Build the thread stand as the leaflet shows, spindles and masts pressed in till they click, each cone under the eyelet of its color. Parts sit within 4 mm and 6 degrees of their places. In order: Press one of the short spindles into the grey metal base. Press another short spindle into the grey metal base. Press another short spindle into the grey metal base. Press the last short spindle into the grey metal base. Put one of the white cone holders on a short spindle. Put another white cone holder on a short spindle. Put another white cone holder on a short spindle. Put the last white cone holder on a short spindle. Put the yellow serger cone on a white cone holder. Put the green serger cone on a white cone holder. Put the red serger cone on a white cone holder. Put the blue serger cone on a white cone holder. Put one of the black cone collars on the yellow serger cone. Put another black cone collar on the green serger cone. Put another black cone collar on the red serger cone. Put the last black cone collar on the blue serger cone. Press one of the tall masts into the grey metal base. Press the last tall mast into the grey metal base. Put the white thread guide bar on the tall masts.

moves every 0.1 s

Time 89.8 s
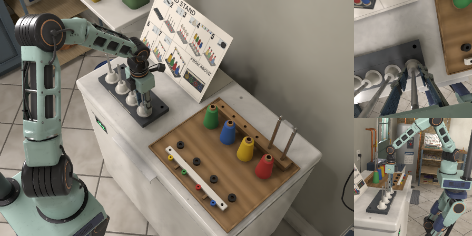C554 R468785468500600498563499422035e418656426

R500508500
hold
hold
R500501500500500500518
R500500500
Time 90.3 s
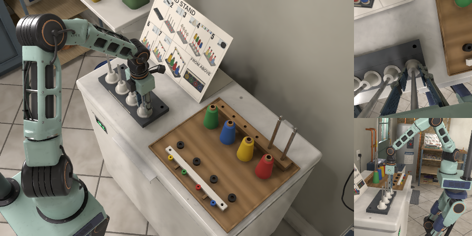C554 R468786468500600499563499422036e419657427

hold
R500498500
R500490500
R501480500
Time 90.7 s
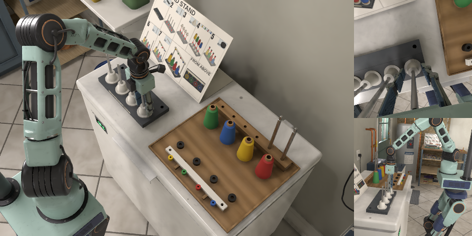C554 R468785468500600499563499422053e418656426

R504469501
R511463501
R524468503
R538476503500500500505
